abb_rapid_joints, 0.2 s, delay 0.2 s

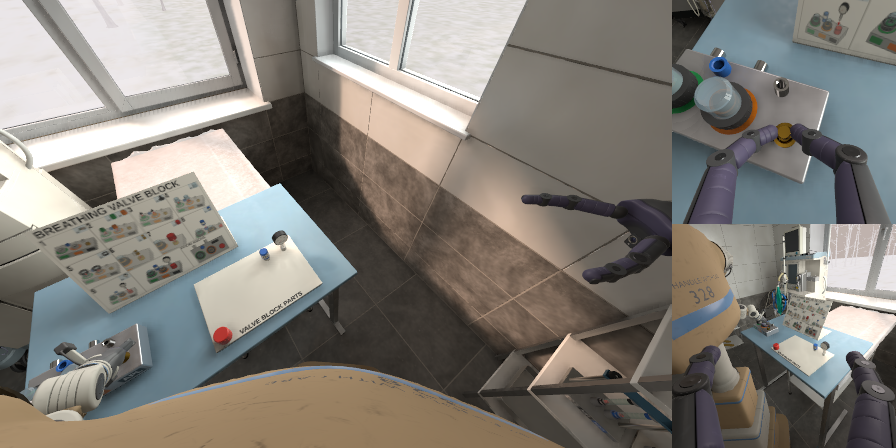R joints 21 78 -8 100 -70 66 132, 300 -304 470, -1 98 -19, 99 -2 -12, 126, tips 0 -74 146, 0 74 147. L joints -43 5 27 114 8 -48 131, 138 565 81, 30 54 -79, 87 -50 -1, 11, tips 0 14 146, 0 -14 146. Torso joints 755. Base. Camera 87 4 728, 62 4 -78, 7 -100 0
T_ROB_R: MoveAbsJ [20.7,78.1,-8.3,99.9,-69.8,65.9,132.0], vmax, fine, tool0;
T_ROB_R: g_MoveTo 126.1;
T_ROB_R: Set_thumb [0.0,-74.4,146.1];
T_ROB_R: Set_index [0.0,73.6,146.7];
T_ROB_L: MoveAbsJ [-43.5,5.5,27.3,113.8,8.2,-48.1,130.9], vmax, fine, tool0;
T_ROB_L: g_MoveTo 11.2;
T_ROB_L: Set_thumb [0.0,14.2,145.8];
T_ROB_L: Set_index [0.0,-13.5,146.5];
Set_torso [755.1];
Set_base [0.0,0.0,0.0];

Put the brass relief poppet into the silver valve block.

T_ROB_L: MoveAbsJ [-45.4,5.9,29.2,121.0,4.5,-53.9,134.2], vmax, fine, tool0;
T_ROB_L: g_MoveTo 52.5;
T_ROB_L: Set_thumb [0.0,35.6,145.9];
T_ROB_L: Set_index [0.0,-35.6,146.4];
Set_base [0.0,-0.1,0.0];
